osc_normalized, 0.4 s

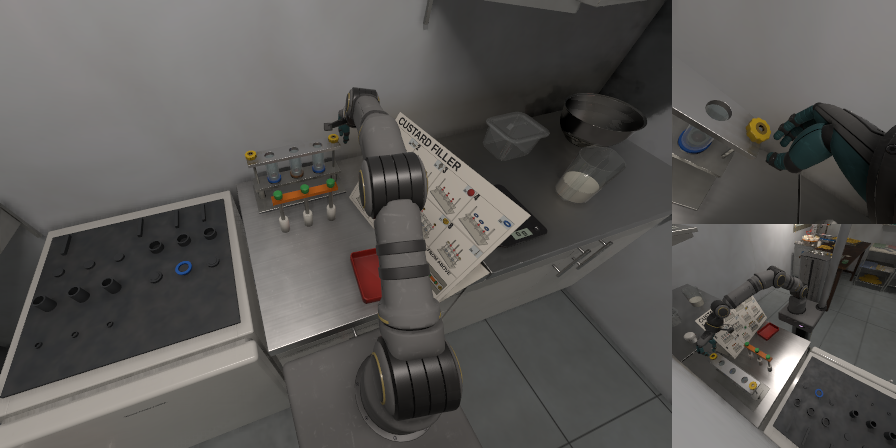R 700 -135 182, 14 -3 -99, 97 -18 14, 18, tips 13 22 104, 20 53 105, 5 53 105. Base. Head -19 52. Camera 11 133 691, 59 -21 -78, -33 -94 0

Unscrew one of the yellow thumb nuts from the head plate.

[0.003, 0.004, 0.006, 0.000, 0.000, 0.000, 0.87, 0.001, 0.033, 0.001, 0.000, -0.043, 0.001, 0.000, -0.037, 0.001, 0.000, 0.000, 0.000, 0.000, 0.000]
